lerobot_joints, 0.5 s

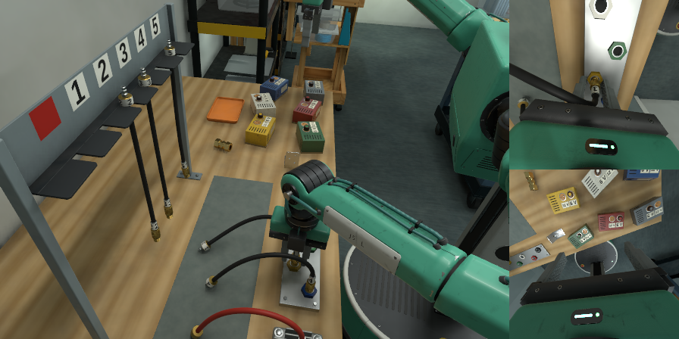R joints 117 25 -93 90 -65 98 -114, 571 -74 1115, 0 0 -100, 0 -100 0, 110. L joints 73 88 -80 119 86 -85 -54, 434 478 844, 0 0 -100, -100 -9 0, 30. Torso joints 537. Camera 379 922 1450, 25 -72 -64, -93 -35 4
{"right_j1.pos": 117.1, "right_j2.pos": 25.0, "right_j3.pos": -93.4, "right_j4.pos": 89.7, "right_j5.pos": -65.5, "right_j6.pos": 98.1, "right_j7.pos": -114.3, "right_grip.pos": 100, "left_j1.pos": 73.3, "left_j2.pos": 87.7, "left_j3.pos": -79.8, "left_j4.pos": 118.6, "left_j5.pos": 86.1, "left_j6.pos": -84.7, "left_j7.pos": -53.5, "left_grip.pos": 27, "t1.pos": 537.5}

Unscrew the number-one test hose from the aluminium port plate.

{"right_j1.pos": 117.0, "right_j2.pos": 25.0, "right_j3.pos": -93.5, "right_j4.pos": 89.6, "right_j5.pos": -65.5, "right_j6.pos": 98.1, "right_j7.pos": -114.4, "right_grip.pos": 100, "left_j1.pos": 72.0, "left_j2.pos": 87.7, "left_j3.pos": -78.5, "left_j4.pos": 118.8, "left_j5.pos": 85.8, "left_j6.pos": -84.8, "left_j7.pos": -24.3, "left_grip.pos": 2, "t1.pos": 537.5}
